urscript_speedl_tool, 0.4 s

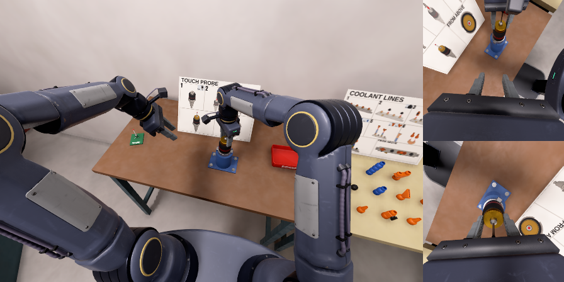R 62 558 468, 0 100 0, -42 0 91, 44. L -145 471 430, 49 86 13, 25 0 -97, 40. Base. Head 10 50. Camera 743, 0 77 64, 100 0 0

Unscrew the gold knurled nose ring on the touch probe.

speedl(in_tool([0.000, 0.002, -0.003, -0.01, 0.01, -2.10]), a=5) # right
rq_move(176) # right
speedl(in_tool([0.000, 0.000, 0.000, 0.00, 0.00, 0.00]), a=5) # left
rq_move(163) # left
set_base([0.000, 0.000, 0.000])
set_head([0.00, 0.00])
